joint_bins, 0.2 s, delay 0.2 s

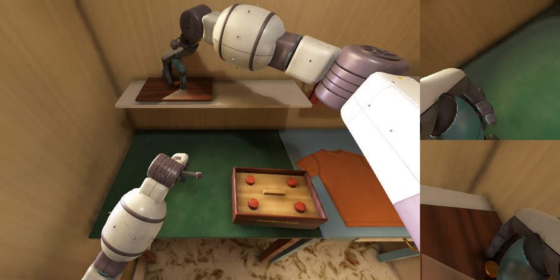R joints 111 17 -82 75 82 -60 10, 847 141 357, 1 1 -100, 65 76 1, 47, tips 21 24 153, 30 91 155, 6 92 155. L joints 27 18 -24 126 0 -90 32, 580 117 50, 1 1 -100, -100 -5 -1, 17, tips 21 -39 153, 30 -76 154, 6 -77 154. Torso joints 493. Base. Head 0 46. Camera 188 0 681, 70 0 -72, 0 -100 0

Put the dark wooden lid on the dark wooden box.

128 128 128 128 128 128 128 79 128 133 128 128 123 128 128 124 128 128 128 128 128 128 128 128 37 128 128 128 128 128 128 128 128 128 128 128 128 128 128 128
